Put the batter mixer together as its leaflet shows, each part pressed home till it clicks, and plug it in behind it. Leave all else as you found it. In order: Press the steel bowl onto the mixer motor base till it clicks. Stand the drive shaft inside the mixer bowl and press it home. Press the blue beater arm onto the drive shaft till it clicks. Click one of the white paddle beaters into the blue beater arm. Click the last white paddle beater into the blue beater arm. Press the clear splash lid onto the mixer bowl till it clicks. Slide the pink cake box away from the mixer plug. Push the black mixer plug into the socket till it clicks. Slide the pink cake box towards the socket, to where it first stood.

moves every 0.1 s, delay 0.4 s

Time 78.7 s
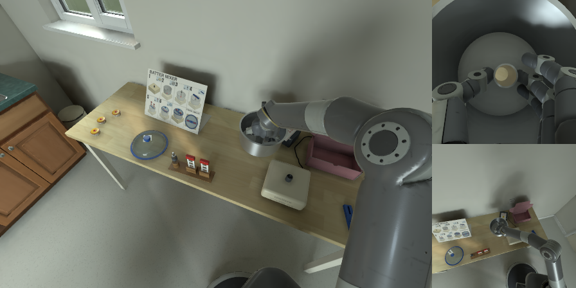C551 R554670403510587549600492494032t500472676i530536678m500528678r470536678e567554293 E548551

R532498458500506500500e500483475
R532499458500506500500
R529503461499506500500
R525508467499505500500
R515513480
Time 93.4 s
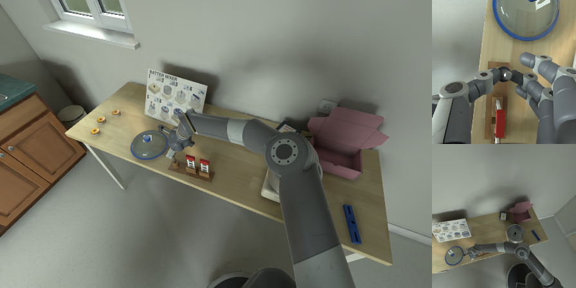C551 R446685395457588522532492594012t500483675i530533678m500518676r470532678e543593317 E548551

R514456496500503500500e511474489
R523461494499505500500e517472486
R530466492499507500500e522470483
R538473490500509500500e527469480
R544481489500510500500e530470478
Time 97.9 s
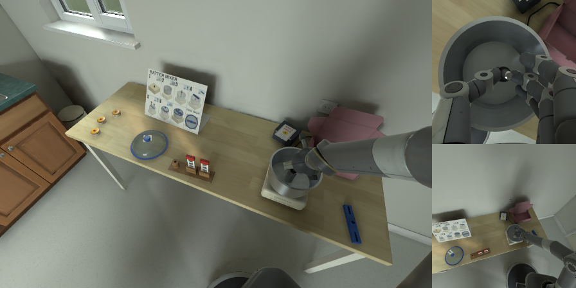C551 R585672363511587549598483509012t500483675i530533678m500519676r470532678e573535265 E548551

R501507500500501499500e472505513
Re486502505
R501499500
hold
Rt500498501m500480492
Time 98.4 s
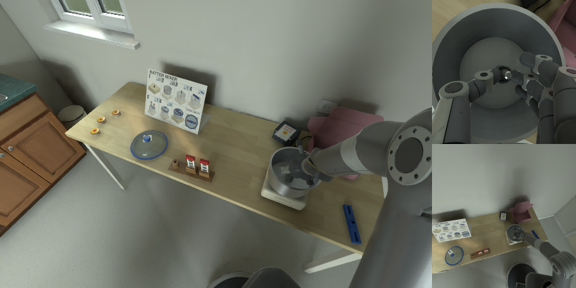C551 R584680362511587549598483509012t500483675i530533678m500519676r470532678e558538275 E548551

R500500500t500499501m500490497
Rt500501500m500501500
Rt500502499i500502500m500504501r500502500
Rt500500498i500504500m500505500r500504500
R500499500t500498499i500505500m500504500r500505500
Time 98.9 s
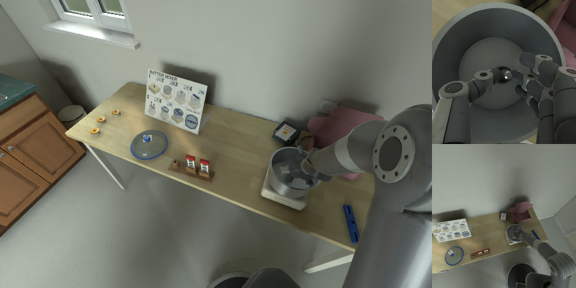C551 R585679363512586549598482508013t500481676i530533678m500517676r470532678e555538277 E548551

R500496499t500486500i500508500m500510501r500508500
R500493499t500485500i500504500m500510501r500504500
R500494500i500501500m500508501r500501500e520496490
R500494500t500493500i500496500r500496500e528497488
R501491500i500494500r500494500e531497485
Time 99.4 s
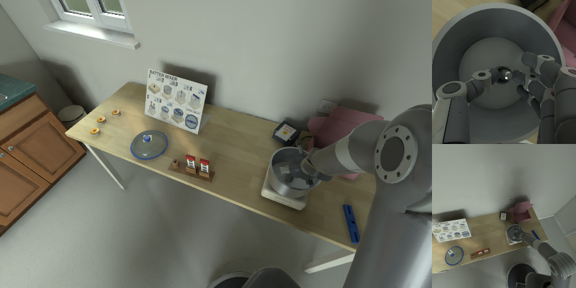C551 R585679363512586549598482508020t500480675i530536678m500523676r470536678e556538276 E548551

R501486500i500494500r500494500
R500483500m500501501
R499482500
R498482501500499502500e514496483
R495481503499498504500e520499483
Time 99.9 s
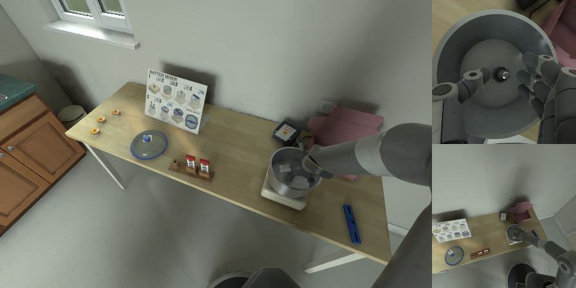C551 R585675363512586549598482508042t500466675i530536678m500531678r470536678e567536270 E548551

R492484506499496506500e526503486
R488492509499495508500e532509492
R486499510498495510500e537516498
R488504509498495509500
R491507507499496507500
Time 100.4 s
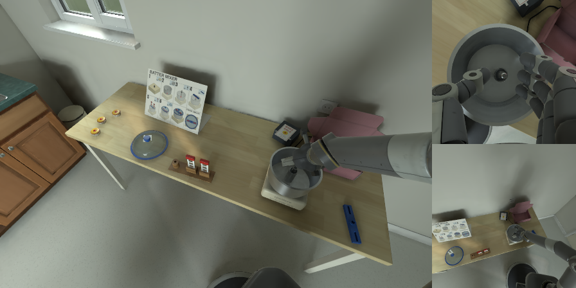C551 R583664364508587548598485510044t500466675i530533678m500532678r470533678e577534261 E548551

R495510504
R498511501
R498511501
R498514501
R498517501r500502502
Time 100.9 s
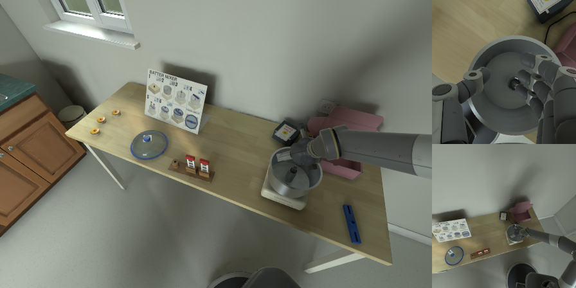C551 R576665368492588546598500518044t500466675i530533678m500532678r470533678e592541260 E548551

R496518502r500502503
R496518501r500503505
hold
Rr500503506
Rr500503507
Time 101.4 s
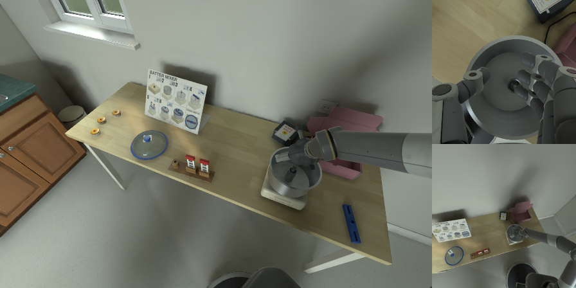C551 R577667370494589546598497518044t500466675i530533678m500532678r470531674e591542264 E548551

R497514501t500499501i500501500m500501500r500504507
R498507501r500505507
R499497501t500499500r500505506
R503483499501500505500
R512473494500501503500r500502501
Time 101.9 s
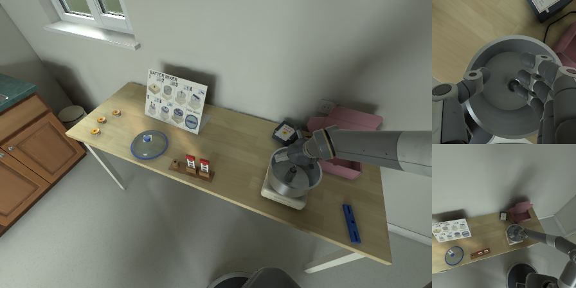C551 R576667370496589545598495518044t500466675i530533678m500532678r470532676e589541265 E548551

R525476483497503502500r500498497
R535488476494505501500r500497496e513498477
R541498473492506500500e512500481
R542502472492506499500r500499498
R542503471492506499500
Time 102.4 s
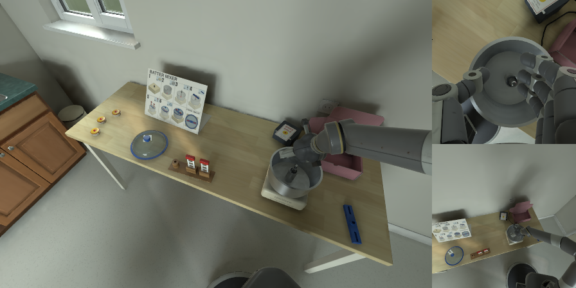C551 R579658366494590544599499516045t500465676i530534678m500533678r470537682e592540257 E548551

R542503472492506499500
R543503472491506499500
R543503472491505499500e509503492
R542503472492505499500e510504493
R542503472492506499500e507504495
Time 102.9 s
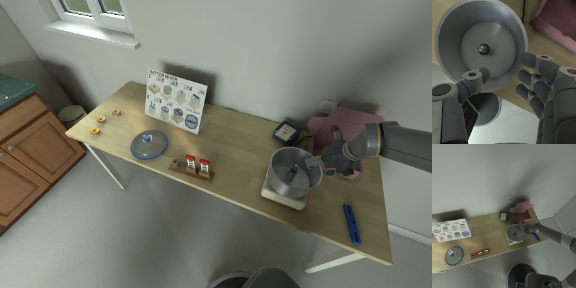C551 R602657351498595532600500505045t500464676i530534678m500533678r470533678e597539247 E548551

R542503472491506499500e506504497
R541504472491506499500e508505499
R541507473492506498500e510507500
R538513475493505499500
R533521478493505499500
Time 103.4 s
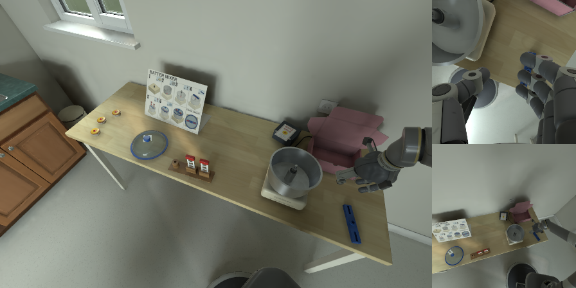C551 R626659335502599517600499494045t500464676i530534678m500533678r470533678e601540242 E548551

R527528482494504499500
R519535488496502499500
R513538492498501499500
R507539496499501499500
R503538499e515519510
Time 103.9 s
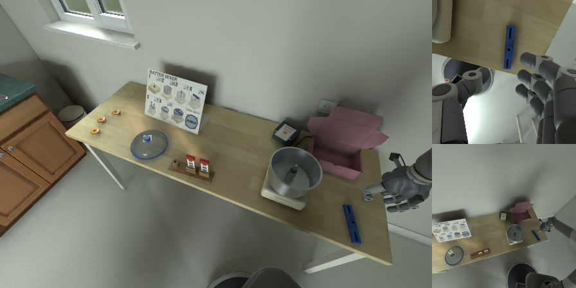C551 R646667321504600503599496484046t500464676i530534678m500533678r470533678e607545242 E548551

R501538500e515519509
R501535500e512518510
R501527500e509514508
R500518500e506509505
R499509499e502504503
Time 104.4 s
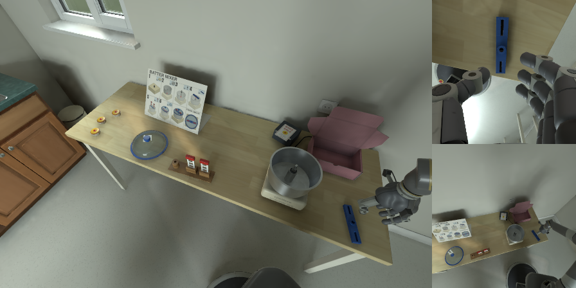C551 R651688318505600499598495483046t500464676i530534678m500533678r470533678e616555247 E548551

Re500501501
hold
hold
R500508501
R500518502
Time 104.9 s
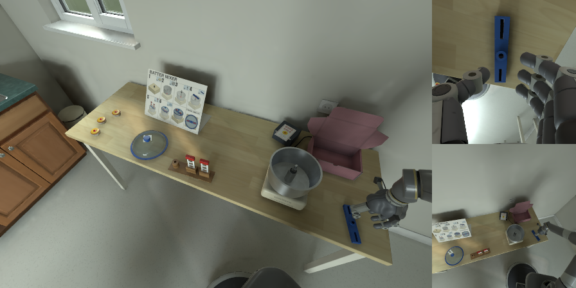C551 R651699318505600499598495483046t500464676i530534678m500533678r470533678e621562251 E548551

R499528502
R500532502
R500532502
R501528501e508519509
R500523500e507516506
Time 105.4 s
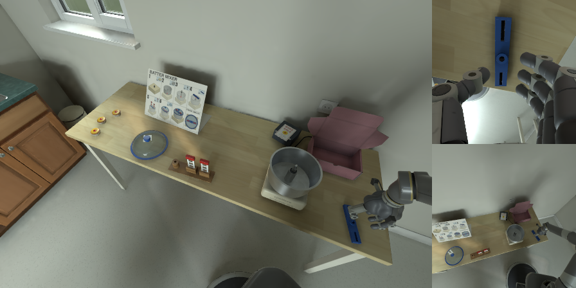C551 R651704318505600499598495483046t500464676i530534678m500533678r470533678e622564253 E548551

R501518500e505513505
R500510500
hold
hold
Rt500503501i500496500m500495500r500496500
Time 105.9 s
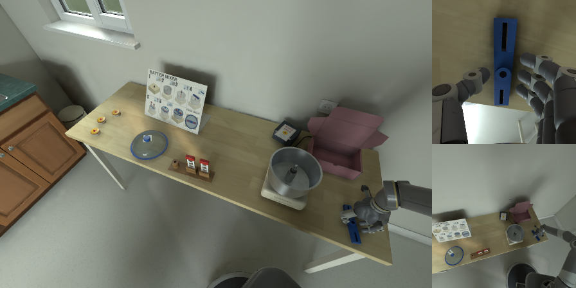C551 R651720319505600499598495483046t500464676i530534678m500533678r470533678e626575258 E548551

Rt500504500i500495500m500494499
Ri500495500r500496500
Rt500505500i500495500m500494500r500496500
Ri500495500r500496500
Rt500504500i500495500m500496500r500496500
Rt500505500i500495500m500495500r500496500
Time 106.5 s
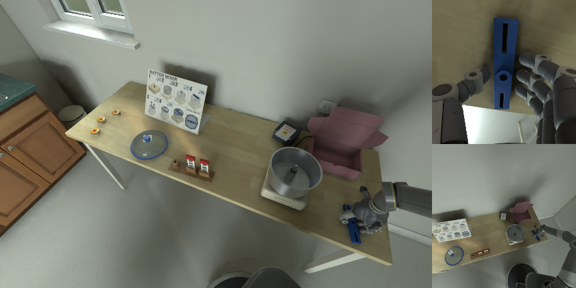C551 R651721319505600500598495483041t500466676i530531678m500530678r470531678e627576259 E548551

Ri500495500m500495500r500496500
Rt500501500i500495500m500495500r500496500
Rt500499500i500499500m500500499r500496500
Ri500501500r500496501
Rt500508498i500496499m500495499r500498500
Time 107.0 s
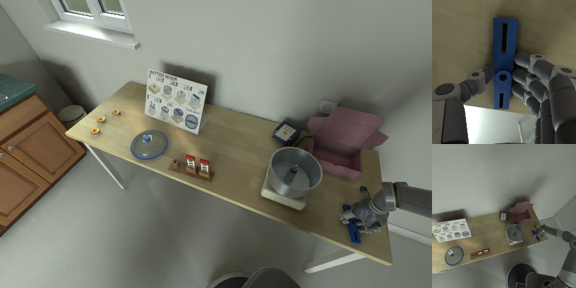C551 R651721319505600500598495483031t500470676i530524678m500524678r470526678e627576259 E548551

Rt500524492i500487496m500487497r500491497
Rt500537484i500480493m500480493r500484493
Rt500539481i500479492m500479492r500481492
Rm500478491r500481492
hold
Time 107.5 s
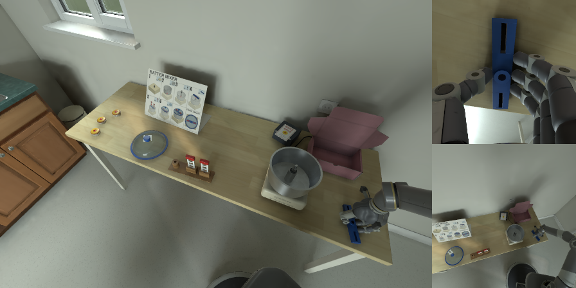C551 R652721319505600500598495483030t500469676i530522678m500522678r470522679e627576259 E548551

Ri500479491
Rt500537482
hold
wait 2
R500499500
R499492501
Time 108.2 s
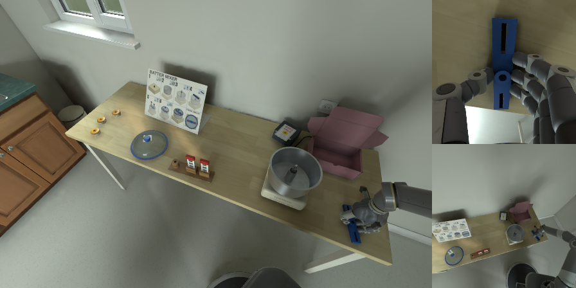C551 R651721319505600500598495483025t500473675i530521678m500521678r470521678e627576259 E548551

R498481502
R496469503
R495461503
R494458503e488475489
R494457504e488477488
R494458504e486477490
R494458505e485478491
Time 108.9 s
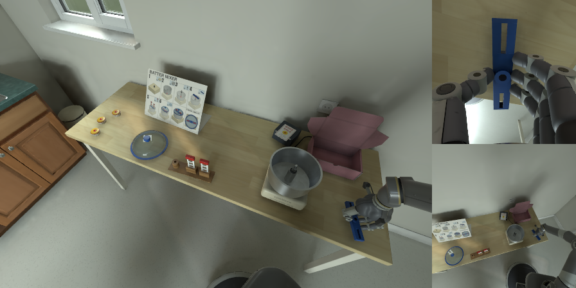C551 R650711320505600500598495483025t500473675i530521678m500521678r470521678e624571257 E548551

R492457506499499500500e485479491
R490457507499497500500
R487458509500495501500
R483460512500493501500
R478464515500489500500
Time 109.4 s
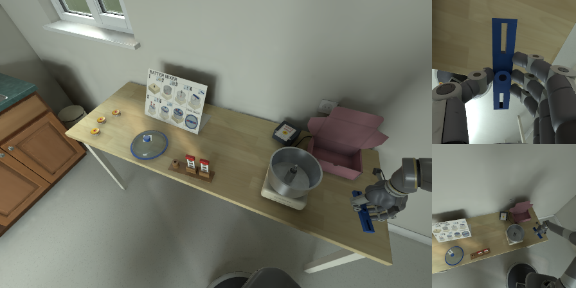C551 R647687322506600500598495483025t500473675i530521678m500521678r470521678e616557251 E548551

R473471519500485500500
R472481519499483500500
R473489519499482500500e497500506
R473495520500482501500
R472499519500482501500
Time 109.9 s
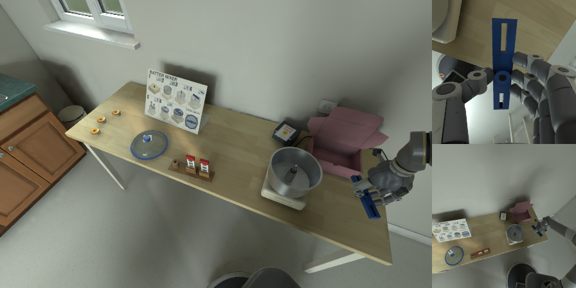C551 R637666329506600501600494498025t500473675i530521678m500521678r470521678e607546248 E548551

R472500519500482500500
R472500519500482500500
R473500518500482500500t500537483i500479492m500477491r500480492
R473500518500482501500
R472500519501482501500
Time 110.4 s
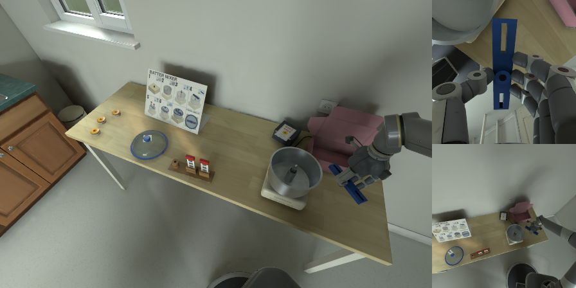C551 R622661339505600502594495532025t500473675i530521678m500521678r470521678e603545252 E548551

R473500519501482500500e501507512
R472500519500481500500
R473500519500482500500
R473500519500482500500
R472500518500482500500
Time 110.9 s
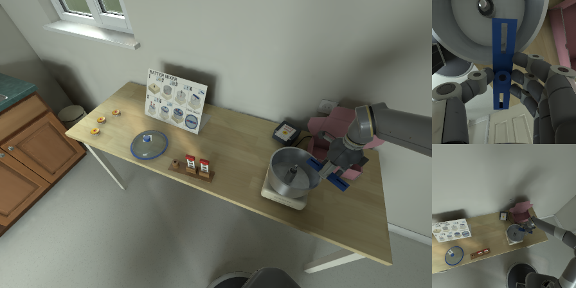C551 R606661350504600504578495563025t500473675i530521678m500521678r470521678e602547259 E548551

R474500517501483500500
R478501516501485500500
R485507510500490500500e502510512
R492512505500495500500
R498509502
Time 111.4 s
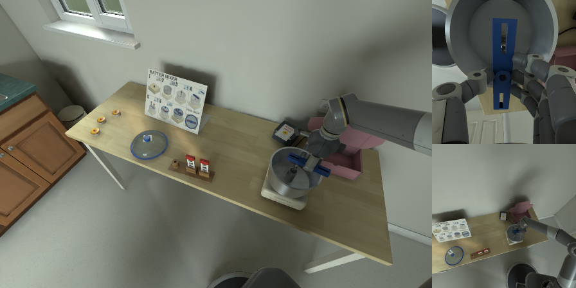C551 R591661360503600504551495586025t500473675i530521678m500521678r470521678e601551267 E548551

hold
hold
R499500499502500501500
R499501499
R500504499501500500500
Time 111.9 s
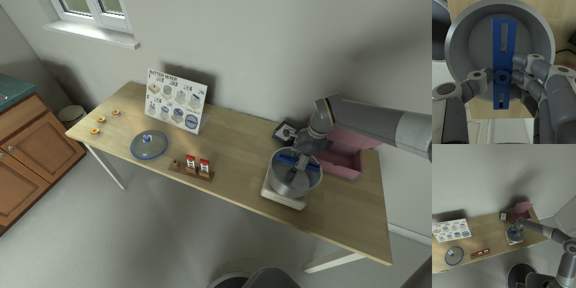C551 R585665364502600505539495592025t500473675i530521678m500521678r470521678e601555273 E548551

R499508500
R499511500
R501512499
R501512499
R499512500
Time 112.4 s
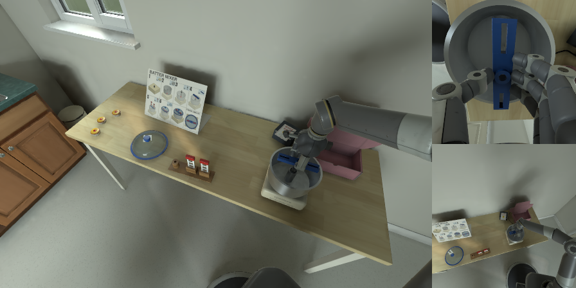C551 R585666364502600507539493592025t500473675i530521678m500521678r470521678e602555272 E548551

R499513500t500536483m500476490r500480491
R499511500
R499510499
R499512499
R499516499500500500500
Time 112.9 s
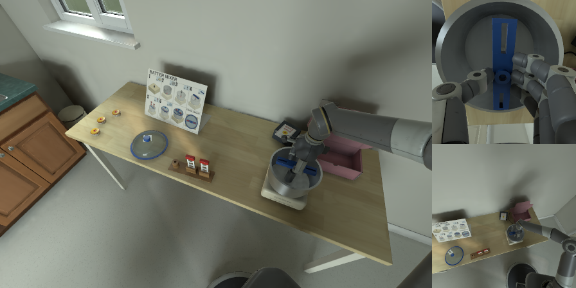C551 R585673364502600507539493592025t500473675i530521678m500521678r470521678e602557274 E548551

R499518499t500537482m500478492r500481493
R499518500
R499518500
hold
hold
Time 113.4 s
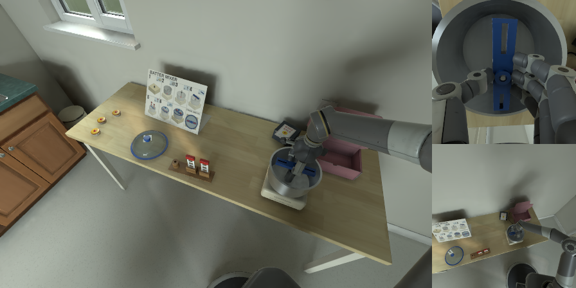C551 R585675365502600508539492592025t500473674i530521678m500521678r470522677e603559276 E548551

R499509500t500519493i500489496m500488496r500490497
R499502500t500500501i500499500m500499500r500499500
R498500500t500498500i500501500m500501500r500501500
Rt500498500i500503500m500503500r500503500e503502500
Rt500497500i500503500m500503500r500503500
R499499500t500494500i500510500m500509500r500508500
R500491500t500493501m500509500
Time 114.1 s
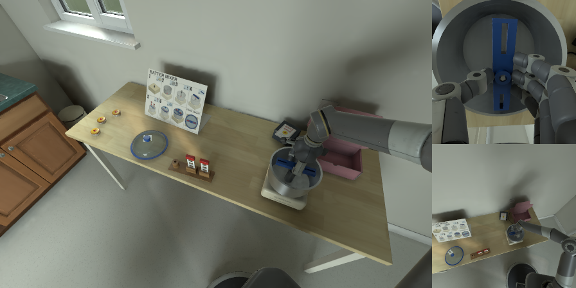C551 R585675364502600508539492592026t500472674i530522678m500522678r470522677e602558275 E548551

R500481499t500496501i500507500m500507500
R498470500t500499501i500502500m500503500
R493464501
R479468503500499501500
R465476505500499502500
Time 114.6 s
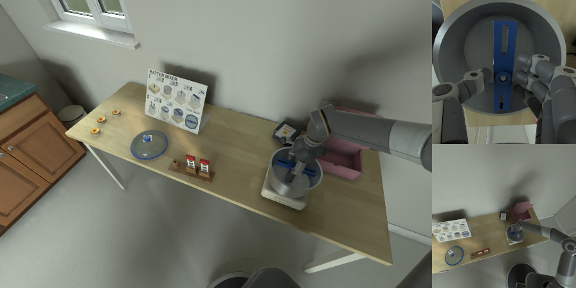C551 R585673364502600507539492592040t500466675i530530678m500530678r470530678e603558274 E548551

R455488507501499503500e489498508
R450498508501499503500e490502513
R448503507501499503500e488504516
R447503508501498503500e486504517
R447503507501498503500e485505518
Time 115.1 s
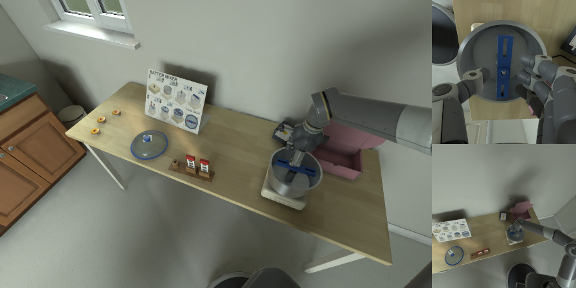C551 R576657366500600508539493592044t500465676i530533678m500533678r470532678e597551271 E548551

R448503507501499503500e485505518
R448503507502499503500e484506518
R448503508502498503500e482507518
R448502508502498503500e481508519
R448502507501499503500e480509519
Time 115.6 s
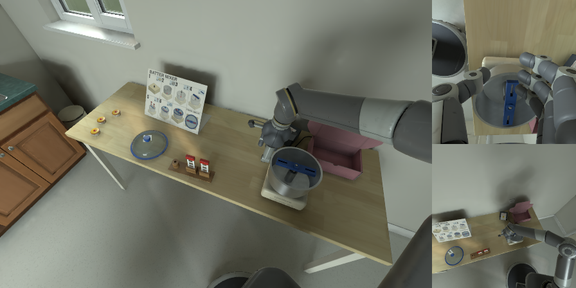C551 R547658370495599509536493593044t500465676i530533678m500533678r470532678e590552280 E548551

R448503507501499503500e478509519
R448503507502498503500e477510518
R449505507502498503500e477512518
R452509507501499503500
R461519508501499502500
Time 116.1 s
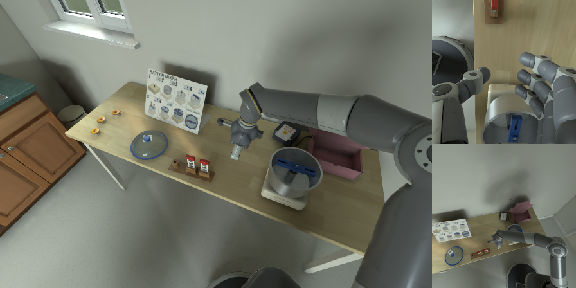C551 R518659374490599511534493594044t500465676i530533678m500533678r470532678e579557290 E548551

R472527507
R484526505501500501500
R494520503
R499511502501500501500
hold
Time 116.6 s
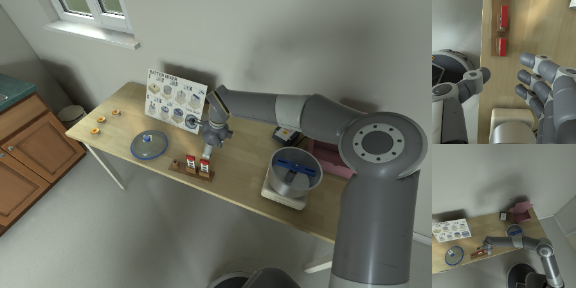C551 R492664378486598512532493594044t500465676i530533678m500533678r470532678e565564301 E548551

hold
hold
R499507501
R498516502
R496524503e498515509
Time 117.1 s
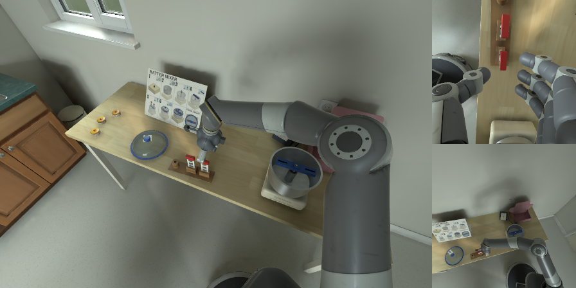C551 R487673380485598513532492594044t500465676i530533678m500533678r470532678e562569305 E548551

R495527503e497518510
R496527503
R496525503
R497520503
R498515502
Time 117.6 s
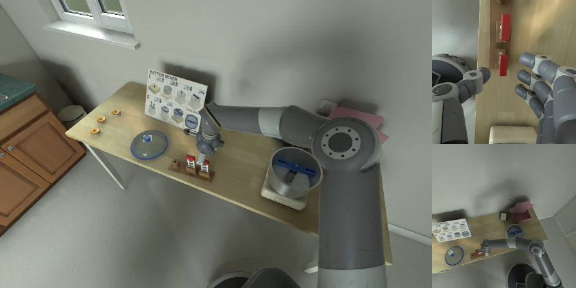C551 R486681381484598513532493594044t500465676i530533678m500533678r470532678e561573308 E548551

R499509500
hold
hold
hold
Rt500516500m500490502
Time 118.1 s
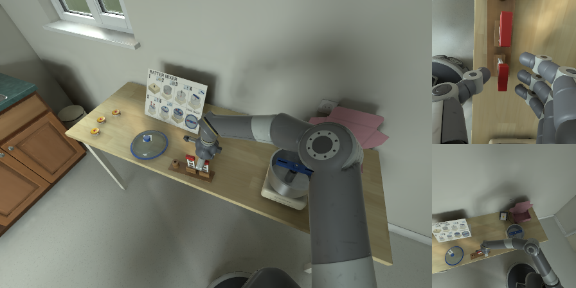C551 R484693382484598513532493594044t500465676i530533678m500533678r470532678e558581312 E548551

Rm500480495
Rm500480495
Rm500479493
Rm500483494
Rt500505499m500482492
Rt500508498m500481490
